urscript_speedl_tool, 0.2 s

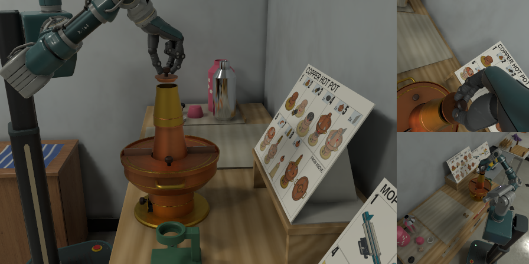R -87 209 1060, 0 100 1, 84 0 55, 13, tips 15 31 124, 24 57 125, 6 61 126, -10 43 55, -22 41 51. Base. Camera 623, 0 34 94, 100 1 0

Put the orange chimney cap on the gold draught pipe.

speedl(in_tool([-0.001, 0.003, 0.025, 0.00, 0.00, 0.00]), a=5)
rq_move(255)
set_thumb([0.000, 0.000, 0.000])
set_index([0.000, 0.000, 0.000])
set_middle([0.000, 0.000, 0.000])
set_ring([0.000, 0.000, 0.000])
set_little([0.000, 0.000, 0.000])
set_base([0.000, 0.000, 0.00])
